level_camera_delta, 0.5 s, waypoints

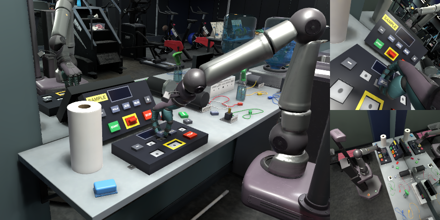R 12 447 944, 0 100 0, -74 0 67, 20, tips 14 29 124, 23 63 125, 6 64 125, -10 43 56, -22 42 51. Base. Camera 514, 2 36 93, 100 -5 0

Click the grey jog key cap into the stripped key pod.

R499510499500505500485t502515496i499491497m500495498r500499500l500500500 B500500500
